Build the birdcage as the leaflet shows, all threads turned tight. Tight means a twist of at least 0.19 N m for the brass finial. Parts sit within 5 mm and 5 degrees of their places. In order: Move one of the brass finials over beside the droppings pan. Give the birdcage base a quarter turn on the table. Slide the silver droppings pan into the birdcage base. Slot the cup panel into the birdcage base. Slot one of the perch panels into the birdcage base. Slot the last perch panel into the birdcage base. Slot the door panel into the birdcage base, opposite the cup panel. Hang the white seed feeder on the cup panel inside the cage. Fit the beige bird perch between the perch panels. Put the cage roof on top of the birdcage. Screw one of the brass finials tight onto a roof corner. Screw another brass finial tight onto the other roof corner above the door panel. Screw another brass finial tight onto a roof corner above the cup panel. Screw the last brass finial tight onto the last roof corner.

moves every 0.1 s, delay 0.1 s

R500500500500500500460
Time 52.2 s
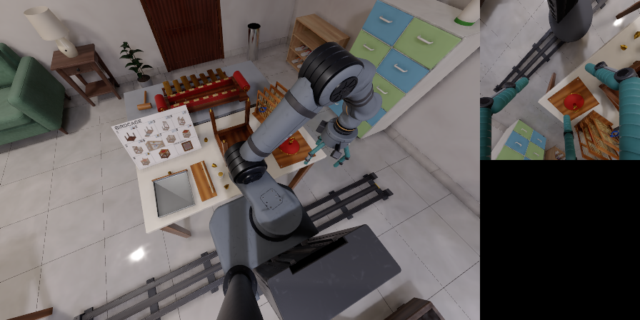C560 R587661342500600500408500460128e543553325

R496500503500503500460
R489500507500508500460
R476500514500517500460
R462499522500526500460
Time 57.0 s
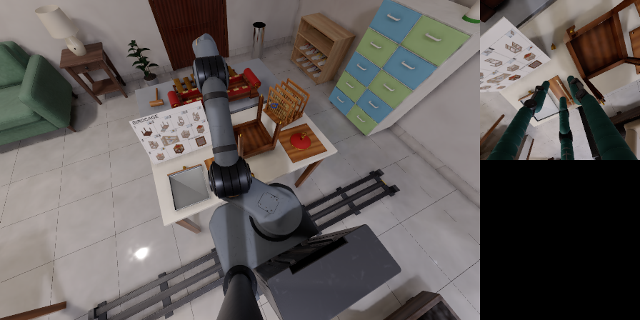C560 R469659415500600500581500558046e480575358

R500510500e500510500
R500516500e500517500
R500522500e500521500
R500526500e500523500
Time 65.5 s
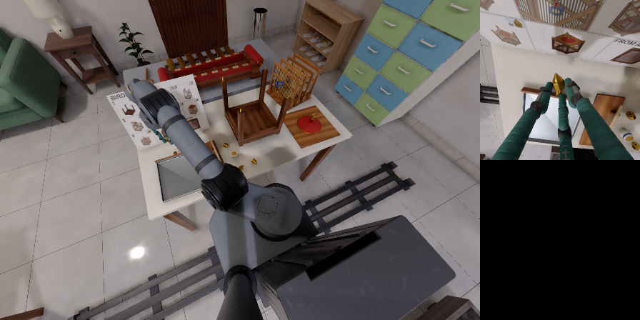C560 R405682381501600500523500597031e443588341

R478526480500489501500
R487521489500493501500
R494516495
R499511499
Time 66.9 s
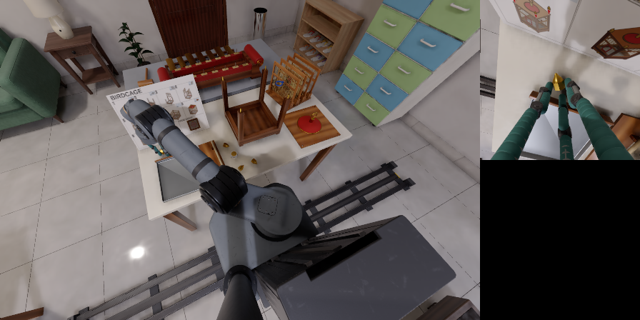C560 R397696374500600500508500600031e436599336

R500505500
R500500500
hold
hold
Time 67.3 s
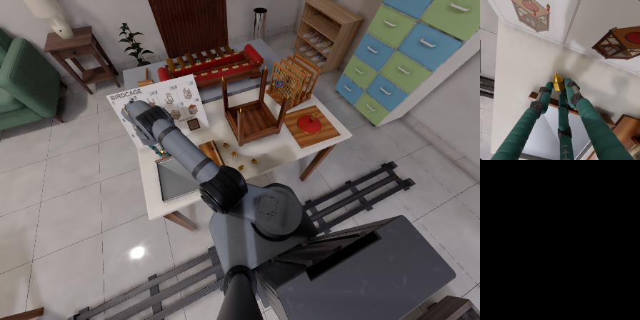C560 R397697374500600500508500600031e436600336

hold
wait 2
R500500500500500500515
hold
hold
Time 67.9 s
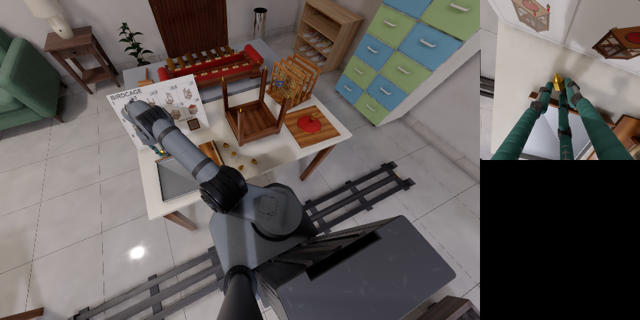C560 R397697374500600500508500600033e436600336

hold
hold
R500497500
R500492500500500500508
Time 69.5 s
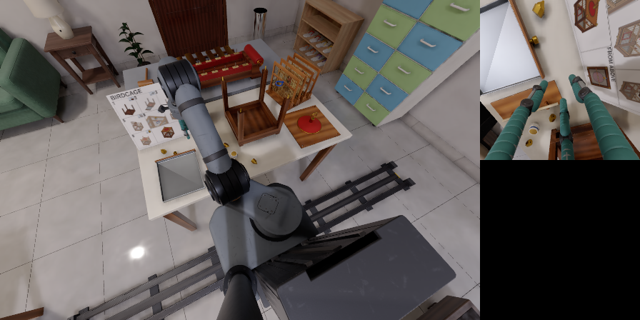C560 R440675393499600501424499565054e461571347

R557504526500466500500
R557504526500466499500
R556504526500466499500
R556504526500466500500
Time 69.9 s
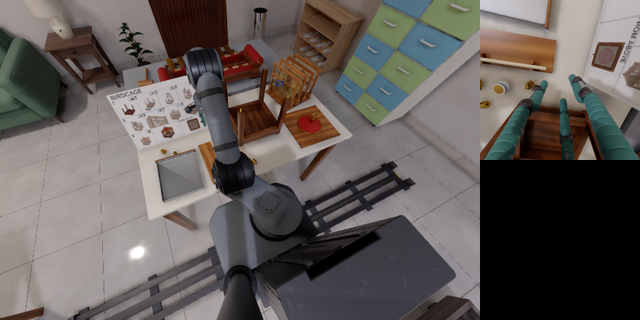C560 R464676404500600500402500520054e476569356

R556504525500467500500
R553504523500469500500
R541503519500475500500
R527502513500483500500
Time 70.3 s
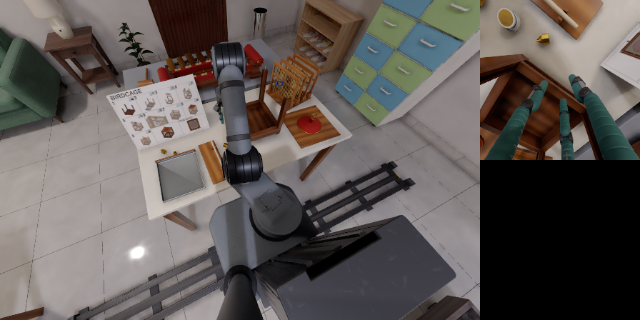C560 R488678414499600500404499473054e492570366

R513501506500491499500
R505500502
hold
hold
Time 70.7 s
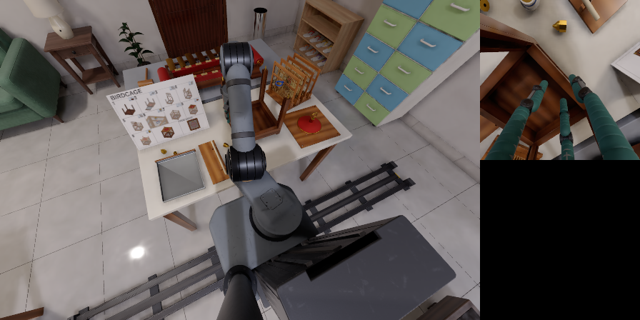C560 R493678417500600499408500462054e497571369

R499504500
R499510500e497507501
R499517500501501500500e496511503
R500521500
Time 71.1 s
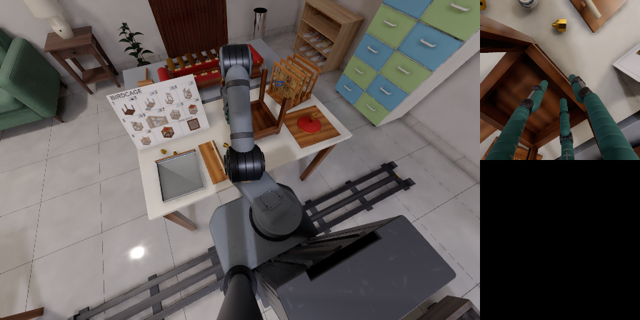C560 R493681417500600500407500462054e497573369

R500519500
R500513500
R500506500
R500502500
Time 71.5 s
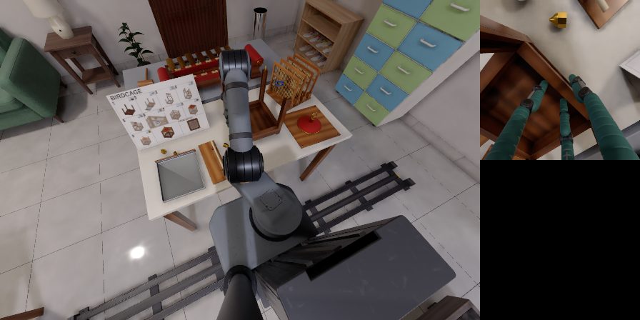C560 R493688417500600500407500463054e496577371

hold
R500500500500500500460
R500500500500500500460
R500500500500500500460
R500500500500500500460
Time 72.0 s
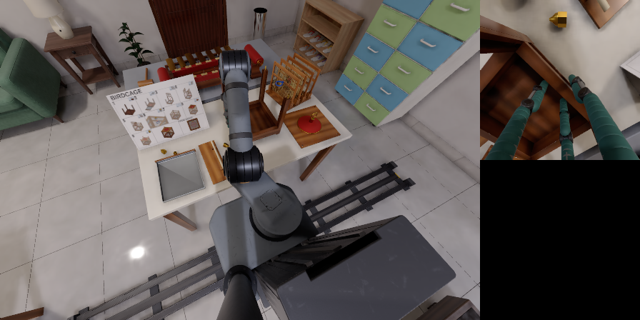C560 R493689417500600500407500463050e496578371

R500500500500500500460
R500500500500500500490
R500500500500500500490
R500500500500500500490
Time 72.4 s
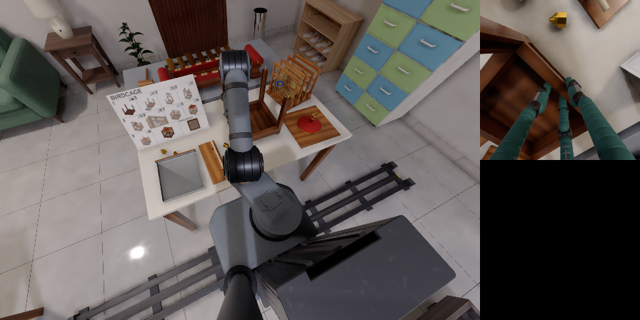C560 R493689417500600500407500463037e496578371

hold
hold
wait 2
R501500499500497500500
R502500497500494500500
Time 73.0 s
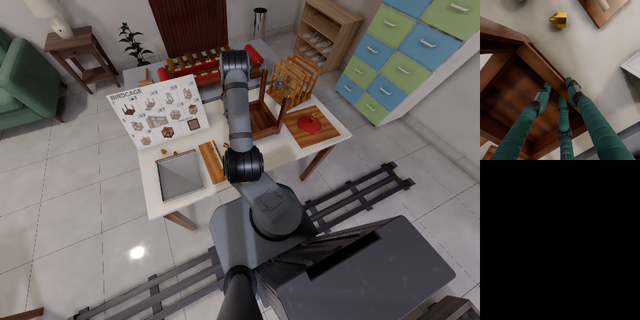C560 R493689417500600500407500463036e496578371

R505500493500490500500
R507500490500486500500
R509499487500481500500
R510499485500478500500
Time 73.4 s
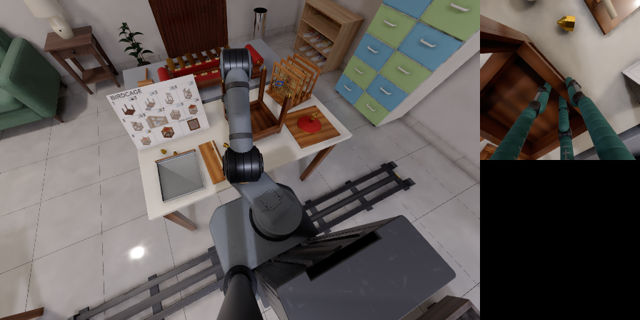C560 R495689414499600501411500455036e497575370

R511499484500478499500
R510499483500479500500
R510499482500479500500
R509498482500479500500
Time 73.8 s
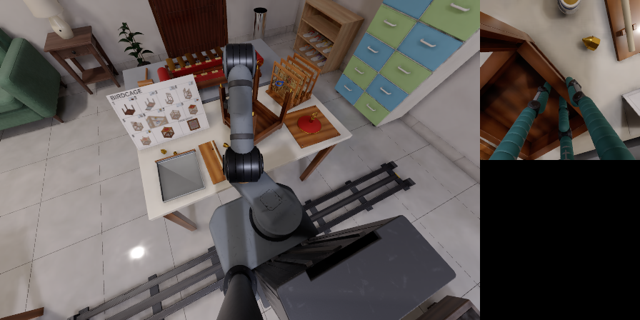C560 R499689407499600501426500433037e500571367

R509498483500479499500
R509498484500480499500
R511499487500480500500
R513499489500479500500
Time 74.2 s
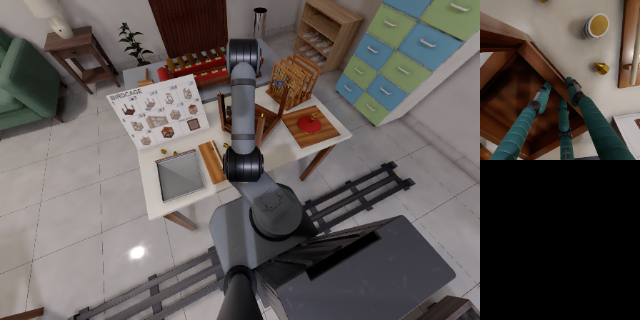C560 R503689399500600501446500416037e503567365

R516499492500479500500
R518499493500479500500
R521499495501479500500
R523499496501479500500
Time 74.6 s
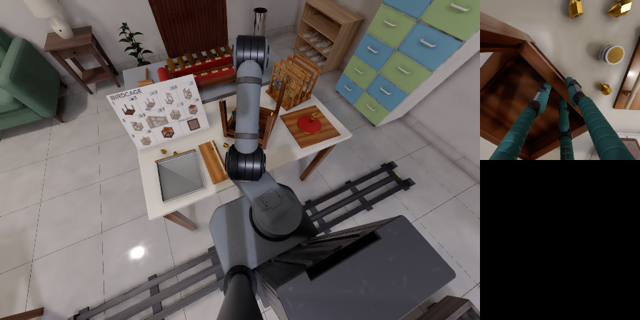C560 R510689395499600500470500405037e508565365

R527498497500480500500
R529498497500480500500
R530499496500480500500
R530499497501480500500
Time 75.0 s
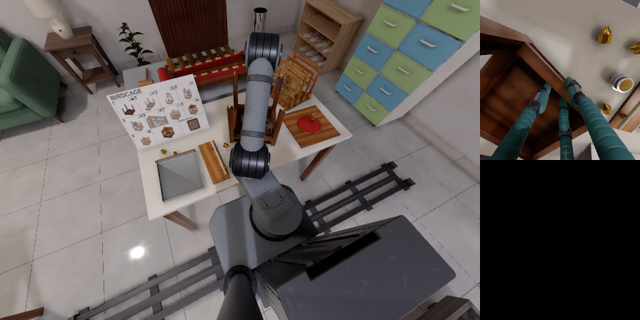C560 R521689393499600500496500400036e516564365

R529499498500480500500
R527499500500480500500
R523499501501481500500
R520498502501482500500
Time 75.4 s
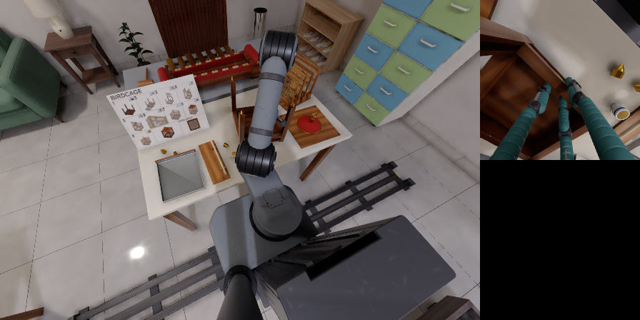C560 R533689392499600499522500403036e526564366

R516498502501484501500
R512499502501487501500
R507498501501491501500
R504498500500493500500
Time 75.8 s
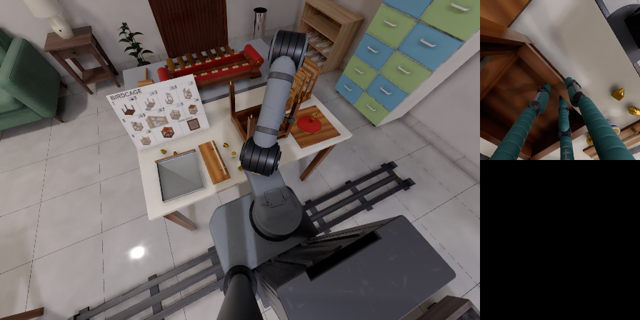C560 R541689393499600500541500409036e532564366

hold
hold
hold
R499499500500498500518
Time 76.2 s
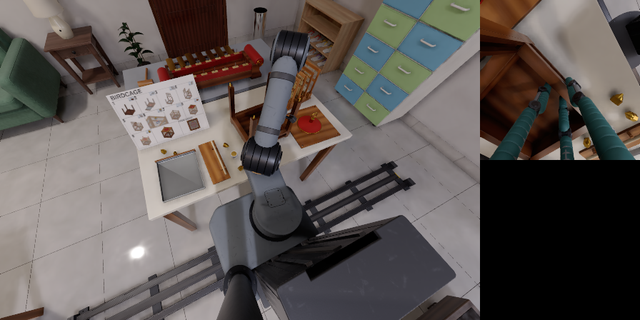C560 R542689393499600500546500411036e533564366

hold
hold
hold
hold
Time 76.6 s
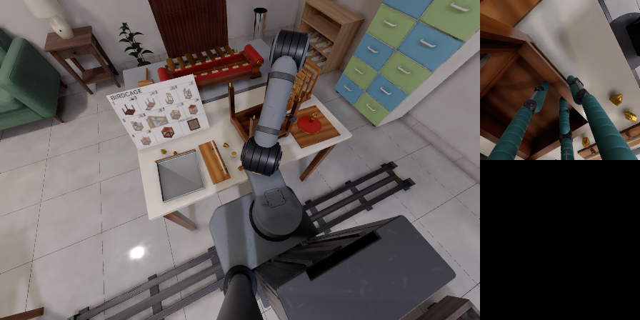C560 R542689394500600500547500412051e533564367

hold
R500497499
R500493500
R500486500500501501481
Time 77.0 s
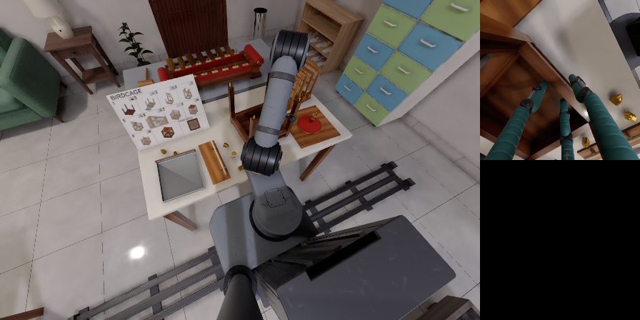C560 R542689393499600500547500412054e533564366

R500478500500502501500
R500476501500509500500
R500479502500521500500
R499483503500531500500e491495489
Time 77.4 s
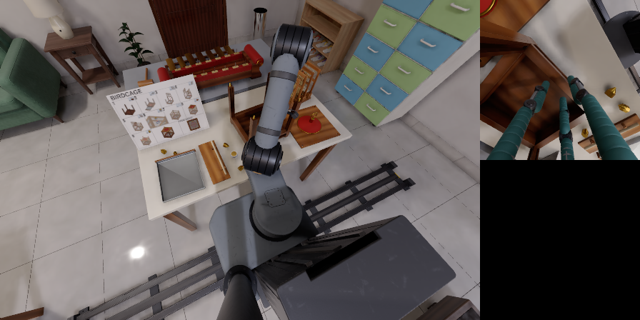C560 R542680394499600500542501409043e532558362

R499486504499537500500
R499487504499540500500
R500488504499542500500
R499488504500542500500
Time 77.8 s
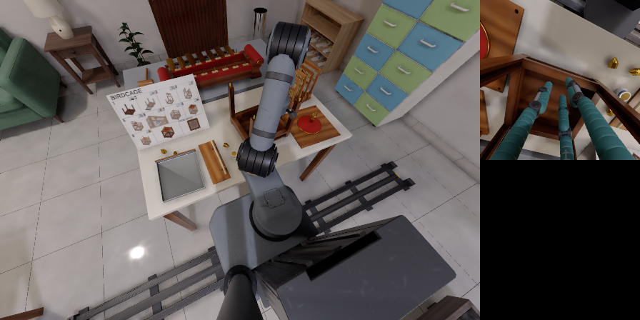C560 R542673395499600500490500400035e529556358

R498488504500541499500
R499487504499541500500
R500487504499542500500
R500488505500542500500
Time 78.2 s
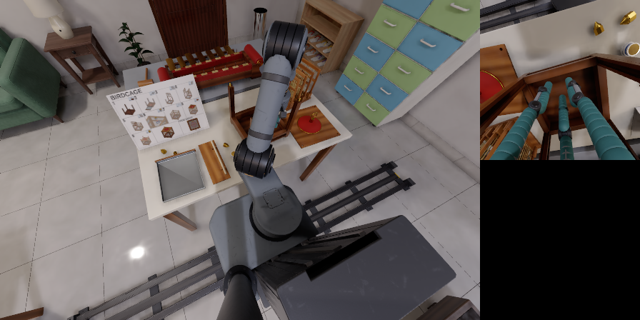C560 R541668397499600500434500425035e526555356

R498488504500541500500
R498488504500541500500
R499488504500542500500
R500489505499542500500
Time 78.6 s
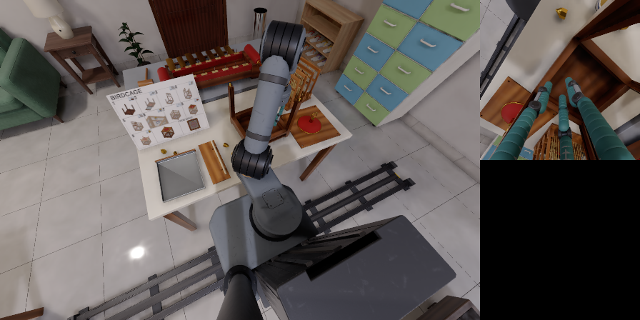C560 R541663398499600501402500478035e524554354

R499492505499541500500
R498497507500542500500
R498502508500541500500
R498505509500542500500
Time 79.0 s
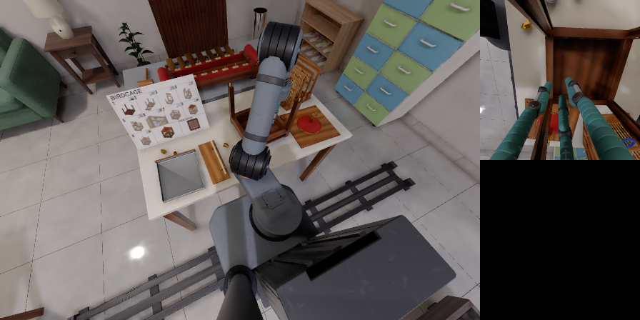C560 R540659401500600500408499540035e523555354

R498507509500542500500
R497508509500541500500
R497509510500541500500
R497509510500542500500
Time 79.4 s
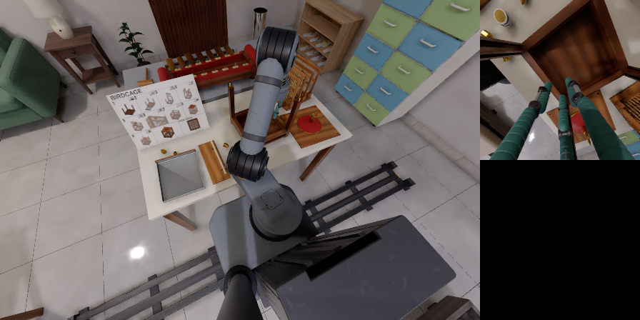C560 R539662405499600500449500586035e522559357

R498509510500542500500
R497508510500542500500
R497508510500541499500
R497508510500541499500
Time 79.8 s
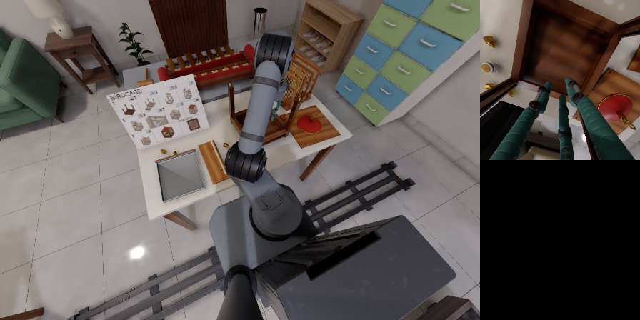C560 R538666409499600500509500600035e522564361

R497509509500542500500
R498509509500542500500
R498508510500542500500
R497508510500541500500e497514505
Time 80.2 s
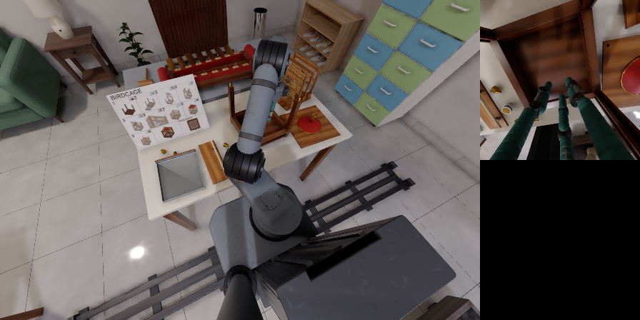C560 R537669413499600499566501575035e521569364

R497509509500541500500e497515505
R498508509500541499500e497514506
R498508509500539499500
R498507508500532500500
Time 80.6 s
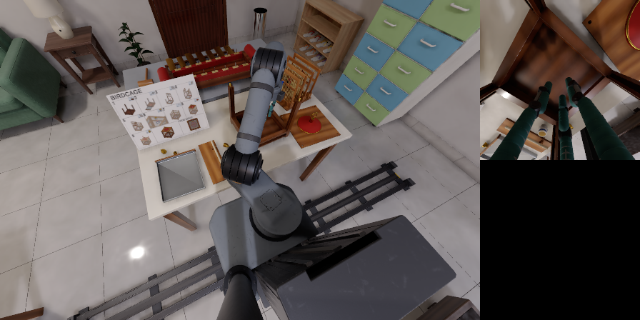C560 R536673417499600499597501523035e520575367

R498505505500523500500
R499502503501513500500
R500500502501505500500
R500500500
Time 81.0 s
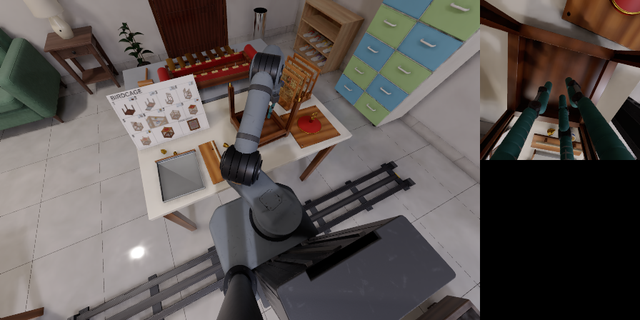C560 R536675420499600500599501487035e519578368

hold
hold
B500502500
B500507500
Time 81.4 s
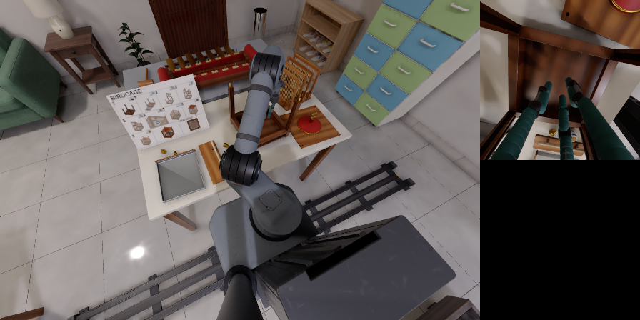C560 R536675420499600500599501486035e519578368

B500516500
B500525500
B500533500
B500540500
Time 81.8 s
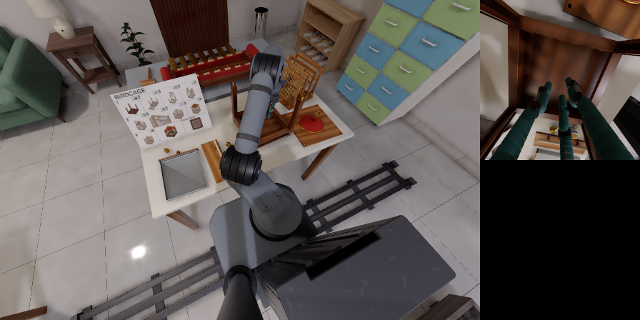C560 R535676420499600500599501486035e519578368

B500546500
B500552500
B500558500
B500563499
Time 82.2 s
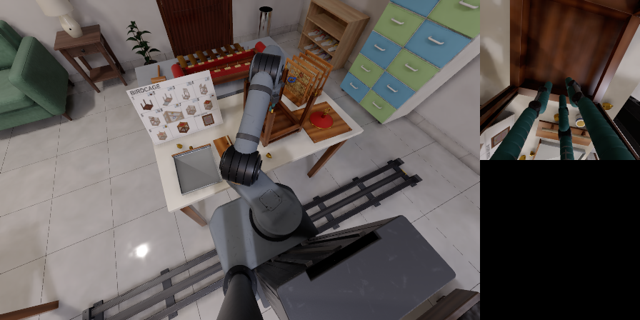C560 R535676420499600500599501486035e519578368

B500565499
B500568500
B500570500
B500571500
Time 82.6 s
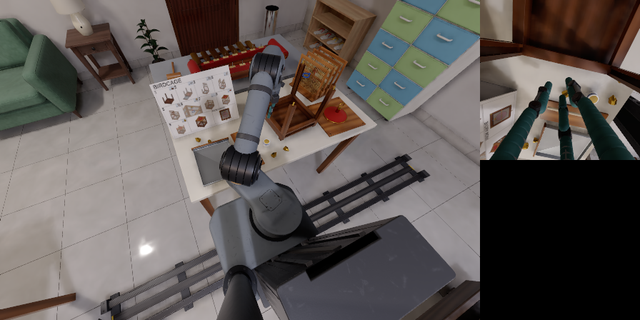C560 R536675420499600500599501486035e519578368

B500571500
B500570500
B500567500
B500564500
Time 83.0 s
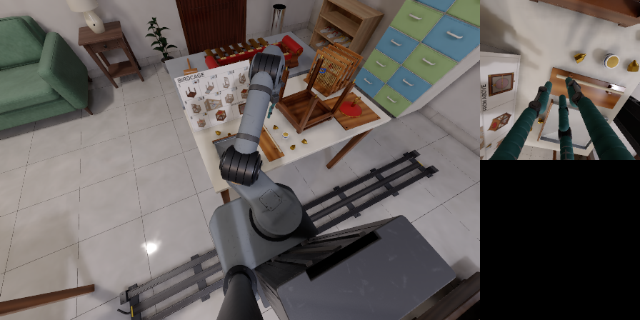C560 R536675420499600500599501486035e520578368

B500559500
B499554499
B499548499
B500542500
